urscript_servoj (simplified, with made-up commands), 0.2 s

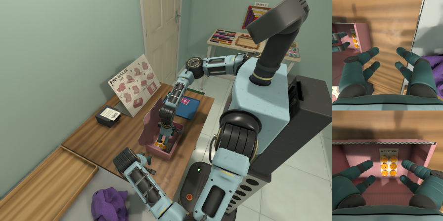R joints 74 3 -108 87 74 -71 -1, 368 65 836, 1 0 -100, 0 100 0, 54, tips 19 -35 119, 19 34 119, -19 34 119, -19 -34 119. L joints -4 54 -3 114 73 -91 -67, 381 295 901, 0 -34 -94, 0 94 -34, 35, tips 19 26 131, 19 -25 131, -19 -26 131, -19 26 131. Torso joints 755. Base. Camera 142 546 1636, 30 -62 -72, -90 -44 0
right: servoj([1.2987, 0.0505, -1.8783, 1.5181, 1.2927, -1.2427, -0.0166])
right: rq_move(132)
right: set_thumb([0.019, -0.035, 0.119])
right: set_index([0.019, 0.034, 0.119])
right: set_middle([-0.019, 0.034, 0.119])
right: set_ring([-0.019, -0.034, 0.119])
left: servoj([-0.0613, 0.9396, -0.0462, 1.9972, 1.2689, -1.5930, -1.1667])
left: rq_move(175)
left: set_thumb([0.019, 0.026, 0.131])
left: set_index([0.019, -0.025, 0.131])
left: set_middle([-0.019, -0.026, 0.131])
left: set_ring([-0.019, 0.026, 0.131])
set_torso([0.755])
set_base([0.000, 0.000, 0.0000])

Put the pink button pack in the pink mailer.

right: servoj([1.3723, 0.2185, -1.8478, 1.7054, 1.3261, -1.2891, -0.0147])
right: rq_move(128)
right: set_thumb([0.019, -0.036, 0.119])
right: set_index([0.019, 0.036, 0.119])
right: set_middle([-0.019, 0.035, 0.119])
right: set_ring([-0.019, -0.036, 0.119])
left: servoj([-0.0598, 0.9395, -0.0478, 1.9987, 1.2676, -1.5939, -1.1643])
left: set_index([0.019, -0.025, 0.132])
